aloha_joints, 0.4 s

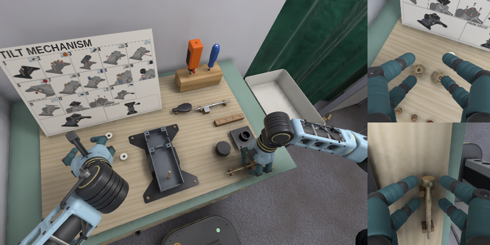R joints 47 53 -62 124 74 -101 -116, 337 -182 35, -17 0 -98, -98 0 17, 27, tips 19 -22 131, 19 22 131, -19 22 131, -19 -22 131. L joints 59 76 -63 134 38 -82 169, 496 311 164, 67 24 -70, 34 -94 0, 35, tips 19 25 131, 19 -26 131, -19 -26 131, -19 26 131. Torso joints 638. Base. Camera 253 182 692, 42 -25 -87, -33 -94 11
[1.026, 1.323, -1.099, 2.344, 0.667, -1.432, 2.942, 0.31, 0.019, 0.025, 0.131, 0.019, -0.026, 0.131, -0.019, -0.026, 0.131, -0.019, 0.026, 0.131, 0.824, 0.933, -1.087, 2.166, 1.296, -1.760, -2.018, 0.25, 0.019, -0.022, 0.131, 0.019, 0.022, 0.131, -0.019, 0.022, 0.131, -0.019, -0.022, 0.131, 0.638, 0.000, 0.000, 0.000]

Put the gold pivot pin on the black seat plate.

[1.026, 1.323, -1.099, 2.344, 0.667, -1.432, 2.942, 0.31, 0.019, 0.025, 0.131, 0.019, -0.026, 0.131, -0.019, -0.025, 0.131, -0.019, 0.026, 0.131, 0.825, 0.932, -1.087, 2.167, 1.294, -1.761, -2.016, 0.17, 0.019, -0.017, 0.131, 0.019, 0.018, 0.131, -0.019, 0.018, 0.131, -0.019, -0.018, 0.131, 0.638, 0.000, 0.000, 0.000]
